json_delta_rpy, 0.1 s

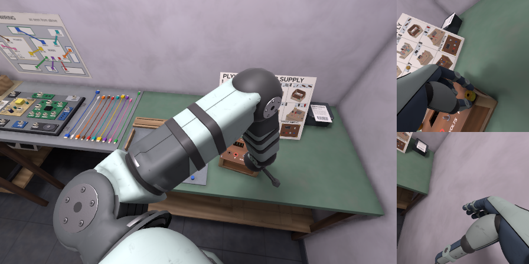R 332 -455 549, 0 0 -100, 100 0 0, 81, tips 13 -10 103, 18 89 104, 3 90 105, -11 90 102. L 531 114 96, 2 2 -100, -100 -7 -2, 0, tips 3 -30 104, 22 -49 106, 6 -37 61, -8 -35 55. Base. Head 43 52. Camera 108 50 764, 45 42 -79, 69 -73 0

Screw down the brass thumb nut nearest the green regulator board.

{"left": {"grip": 0.04, "thumb": {"thumb_x": 0.8, "thumb_y": 1.6, "thumb_z": 0.0}, "index": {"index_x": -0.8, "index_y": -1.4, "index_z": 0.0}}}
